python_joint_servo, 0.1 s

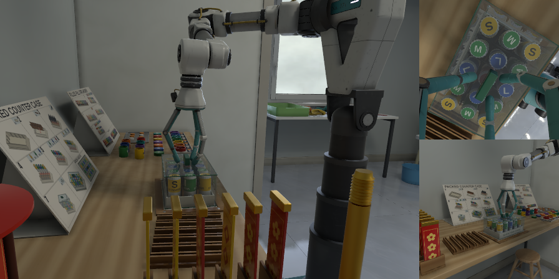R joints 91 37 -114 124 75 -70 -86, 465 -83 107, 3 0 -100, -100 7 -3, 40, tips 0 -29 200, 21 14 199, -21 14 199. Torso joints 407. Base. Camera 619 742 349, -25 -95 -21, -97 25 2
arm.servo_j([1.595, 0.643, -1.997, 2.156, 1.301, -1.224, -1.502])
arm.gripper.move(0.040)
arm.move_thumb(0.000, -0.029, 0.200)
arm.move_index(0.021, 0.014, 0.199)
arm.move_middle(-0.021, 0.014, 0.199)
torso.move(0.407)
base.move(0.000, 0.000, 0.000)

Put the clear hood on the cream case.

arm.servo_j([1.624, 0.652, -1.977, 2.175, 1.337, -1.244, -1.507])
arm.gripper.move(0.073)
arm.move_thumb(0.000, -0.047, 0.199)
arm.move_index(0.039, 0.023, 0.200)
arm.move_middle(-0.038, 0.023, 0.200)
